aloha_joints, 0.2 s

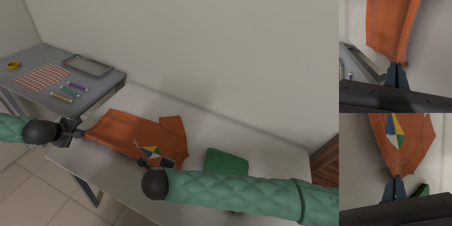R joints 89 37 -110 135 -145 86 17, 609 -56 59, 63 0 -77, 77 0 63, 4. L joints 99 78 -122 138 32 -59 -11, 609 367 60, 64 0 -77, -77 0 -64, 4. Torso joints 588. Base. Camera 287 -124 711, 67 20 -71, 37 -93 9
[1.727, 1.365, -2.133, 2.407, 0.562, -1.034, -0.191, 0.03, 1.547, 0.643, -1.925, 2.362, -2.537, 1.496, 0.298, 0.03, 0.588, 0.000, 0.000, 0.000]

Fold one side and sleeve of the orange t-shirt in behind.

[1.692, 1.393, -2.143, 2.443, 0.494, -1.039, -0.164, 0.03, 1.522, 0.633, -1.948, 2.394, -2.585, 1.531, 0.336, 0.03, 0.588, 0.000, 0.000, 0.000]
